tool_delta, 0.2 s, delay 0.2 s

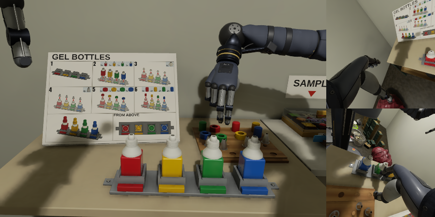R 167 216 617, 0 100 -1, -36 -1 -93, 43, tips 15 19 124, 23 79 126, 6 76 125, -9 41 66, -21 39 60. L -179 28 284, 0 100 0, 75 0 -66, 96, tips 15 12 123, 21 -106 124, 4 -106 125, -13 -107 122, -28 -104 102. Base. Camera 351, 1 31 95, 100 -2 0

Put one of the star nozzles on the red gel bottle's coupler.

R453442538500500530489t500504500i500492499m500495500r499500499l500500499 L500500500 B500500500
